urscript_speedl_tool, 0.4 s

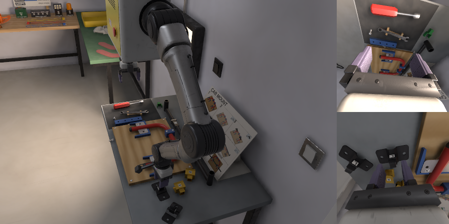R 22 917 768, 0 100 0, -46 0 89, 40. L -182 770 1384, 5 99 -13, 94 0 35, 94. Base. Camera 993, 3 58 81, 100 -6 0

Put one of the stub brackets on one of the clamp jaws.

speedl(in_tool([0.000, 0.000, 0.072, 0.02, 0.00, 0.00]), a=5) # right
rq_move(145) # right
speedl(in_tool([0.000, 0.000, 0.000, 0.00, 0.00, 0.00]), a=5) # left
rq_move(0) # left
set_base([0.000, 0.000, 0.000])
